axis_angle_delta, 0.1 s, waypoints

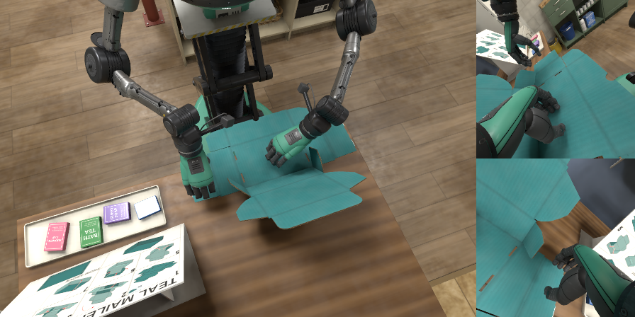R 452 -205 856, -13 1 -99, 99 -5 -13, 46, tips 15 16 124, 21 77 125, 4 77 126, -13 77 122, -28 79 109. L 428 35 818, 0 1 -100, -9 100 1, 30, tips 15 -25 124, 21 -70 126, 4 -70 125, -12 -70 122, -28 -72 109. Base. Camera 700 -198 1598, -35 12 -93, 32 95 1

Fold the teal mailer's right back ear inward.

right position: 0.7 0.1 -0.1; rotation: 0.90 -0.40 0.13 3.7; gripper: 5.2; thumb: 0.0 -0.5 0.0; index: 0.0 0.5 0.0; middle: 0.0 0.5 0.0; ring: 0.0 0.5 0.0; little: 0.0 0.5 0.0
left position: 0.2 0.3 -1.0; rotation: 0.93 0.02 0.36 1.4; gripper: 3.4; thumb: 0.0 0.0 0.0; index: -0.1 -0.7 0.1; middle: 0.0 0.0 0.0; little: 0.0 0.0 0.0
base: 0.0 0.0 0.0
